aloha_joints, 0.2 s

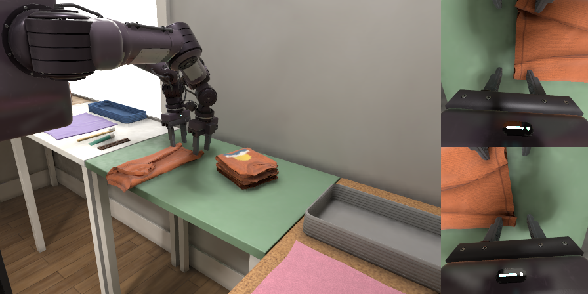R joints 89 -4 -130 41 -56 31 55, 623 -37 26, 0 10 -100, 100 -1 0, 50. L joints 91 4 -128 48 -55 28 53, 620 81 26, -1 -11 -99, -100 0 1, 50. Torso joints 734. Base. Camera -192 -777 482, 72 58 -38, 63 -78 2
[1.582, 0.074, -2.230, 0.845, -0.960, 0.495, 0.922, 0.45, 1.552, -0.069, -2.262, 0.708, -0.970, 0.548, 0.967, 0.46, 0.734, 0.000, 0.000, 0.000]

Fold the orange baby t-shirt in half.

[1.564, 0.070, -2.232, 0.831, -0.951, 0.489, 0.918, 0.45, 1.539, -0.061, -2.258, 0.711, -0.951, 0.536, 0.960, 0.46, 0.734, 0.000, 0.000, 0.000]
